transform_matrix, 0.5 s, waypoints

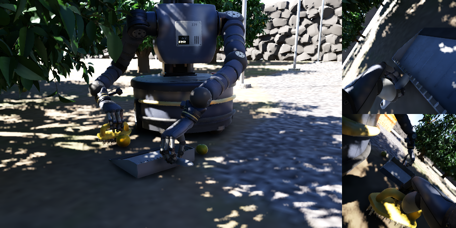R 228 -340 70, 22 13 -97, 85 47 26, 0, tips 16 38 123, 22 51 124, 4 51 123, -12 49 121, -27 61 109. L 576 -173 48, 14 2 -99, -18 98 0, 18, tips 15 -30 124, 21 -65 126, 4 -61 125, -13 -59 121, -27 -59 109. Camera 1510 -369 409, -96 19 -21, 20 98 -1
right matrix: -0.482 0.847 0.223 0.228 0.876 0.466 0.125 -0.340 0.002 0.256 -0.967 0.070; gripper: 0.000; thumb: 0.016 0.038 0.123; index: 0.022 0.051 0.124; middle: 0.004 0.051 0.123; ring: -0.012 0.049 0.121; little: -0.027 0.061 0.109
left matrix: -0.974 -0.182 0.138 0.576 -0.181 0.983 0.022 -0.173 -0.139 -0.004 -0.990 0.048; gripper: 0.018; thumb: 0.015 -0.030 0.124; index: 0.021 -0.065 0.126; middle: 0.004 -0.061 0.125; ring: -0.013 -0.059 0.121; little: -0.027 -0.059 0.109

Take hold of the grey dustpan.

right matrix: -0.483 0.847 0.224 0.292 0.876 0.466 0.125 -0.308 0.001 0.257 -0.966 0.072; thumb: 0.017 0.047 0.120; index: 0.020 0.043 0.121; ring: -0.012 0.048 0.121; little: -0.027 0.062 0.109
left matrix: -0.974 -0.179 0.137 0.576 -0.177 0.984 0.023 -0.173 -0.139 -0.002 -0.990 0.048; gripper: 0.003; thumb: 0.010 -0.044 0.120; index: 0.021 -0.052 0.122; middle: 0.004 -0.058 0.124; ring: -0.012 -0.060 0.121
